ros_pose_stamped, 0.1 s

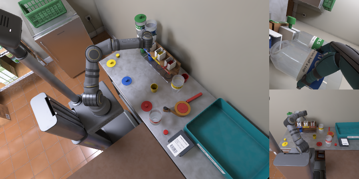R 630 172 320, 85 22 -47, -25 97 1, 78, tips 14 -7 104, 18 84 106, 3 83 105. Base. Camera 133 -492 1082, 17 42 -89, 81 -58 -12
pose: {position: {x: 0.6300, y: 0.1721, z: 0.3201}, orientation: {x: -0.106, y: 0.850, z: 0.067, w: 0.511}}
gripper: {position: 0.0777}
thumb: {thumb_x: 0.0138, thumb_y: -0.0070, thumb_z: 0.1044}
index: {index_x: 0.0178, index_y: 0.0838, index_z: 0.1060}
middle: {middle_x: 0.0033, middle_y: 0.0829, middle_z: 0.1053}
base: {forward: 0.0000, left: 0.0000, turn_left: 0.000}

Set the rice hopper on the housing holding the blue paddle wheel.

pose: {position: {x: 0.6294, y: 0.1719, z: 0.3185}, orientation: {x: -0.109, y: 0.849, z: 0.066, w: 0.512}}
gripper: {position: 0.0622}
thumb: {thumb_x: 0.0128, thumb_y: 0.0093, thumb_z: 0.1075}
index: {index_x: 0.0174, index_y: 0.0737, index_z: 0.1080}
middle: {middle_x: 0.0033, middle_y: 0.0755, middle_z: 0.1053}
base: {forward: 0.0001, left: -0.0001, turn_left: 0.000}
